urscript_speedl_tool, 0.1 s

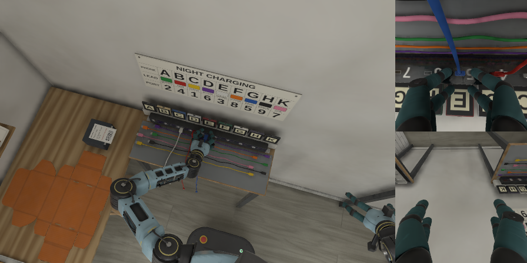R 553 997 92, 16 82 55, -96 0 28, 112, tips 19 -66 131, 19 66 131, -19 66 131, -19 -66 131. L 34 1320 450, 28 48 83, -95 2 31, 32, tips 19 24 130, 19 -24 131, -19 -20 131, -19 20 131. Base. Camera 2227, 0 94 33, 100 0 0

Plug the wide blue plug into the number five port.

speedl(in_tool([0.000, 0.000, 0.000, 0.00, 0.00, 0.00]), a=5) # right
rq_move(0) # right
set_thumb([0.000, 0.000, 0.000]) # right
set_index([0.000, 0.000, 0.000]) # right
set_middle([0.000, 0.000, 0.000]) # right
set_ring([0.000, 0.000, 0.000]) # right
speedl(in_tool([0.000, -0.012, 0.000, 0.00, 0.00, 0.00]), a=5) # left
rq_move(186) # left
set_thumb([0.000, 0.000, 0.000]) # left
set_index([0.000, 0.000, 0.000]) # left
set_middle([0.000, 0.000, 0.000]) # left
set_ring([0.000, 0.000, 0.000]) # left
set_base([0.000, 0.000, 0.00])
